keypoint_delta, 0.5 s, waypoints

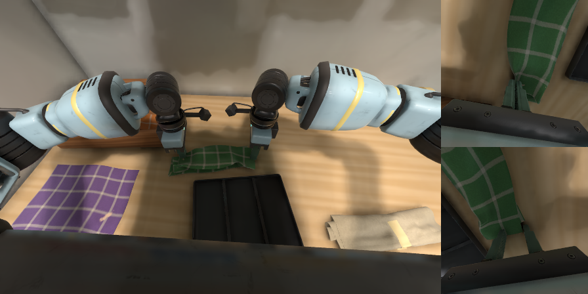R 106 415 278, -1 100 -8, 14 8 99, 37. L -120 415 269, 1 100 -7, 6 -7 -100, 2. Base. Head 3 55. Camera 429, 0 82 57, 100 0 0

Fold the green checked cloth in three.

R498503497504501512500500484 L499503500500500504501500495 B500500500 E500500
